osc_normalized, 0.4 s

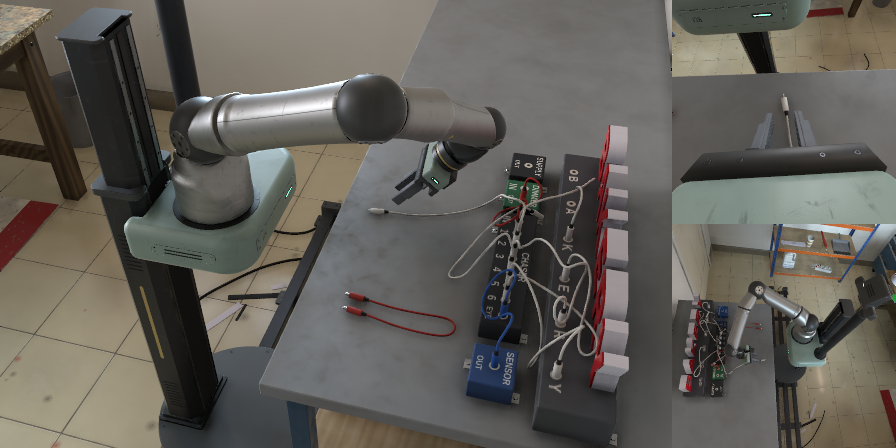R 363 160 884, -67 -4 -74, -6 100 0, 30. Base. Camera 589 -947 1764, -24 72 -65, 96 28 -4

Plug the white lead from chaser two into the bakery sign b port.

[-0.044, 0.015, -0.041, 0.000, 0.066, 0.019, 0.46, 0.000, 0.000, 0.000]
